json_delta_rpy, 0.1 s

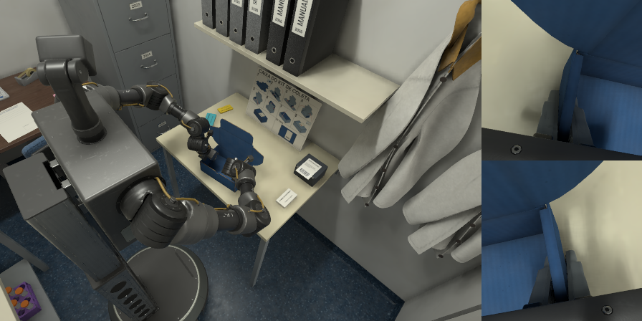R 582 -39 22, 52 7 -85, 21 -98 5, 13. L 538 167 27, 47 11 -87, 22 -98 0, 9. Base. Camera -15 -596 1138, 45 45 -77, 75 -65 5

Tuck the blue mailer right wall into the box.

{"right": {"position": {"x": -0.7, "y": 0.1, "z": 0.4}, "rotation": {"roll": 0.3, "pitch": -0.1, "yaw": 0.0}, "grip": 0.09}, "left": {"grip": 0.06}}
